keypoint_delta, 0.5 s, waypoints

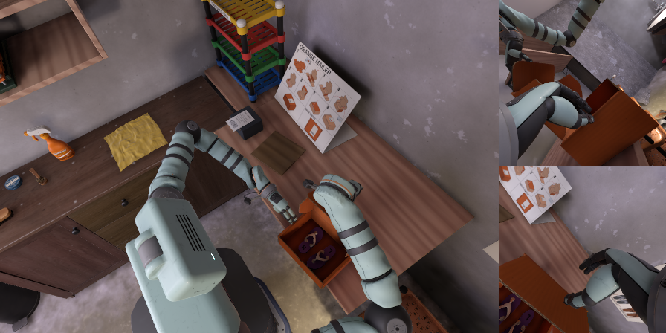R 176 811 382, -3 100 -3, 77 5 64, 52, tips 13 8 105, 18 72 106, 4 72 105. L 21 1024 415, 42 79 -45, -54 62 57, 4, tips 13 -31 105, 18 -47 105, 4 -48 106. Base. Camera 1941, -10 84 54, 99 12 0

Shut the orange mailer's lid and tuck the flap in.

R505502503499500499506499505t500500500i500500500m500500500 L500500500498502503503497498t500500500i500500500m500500500 B500500500
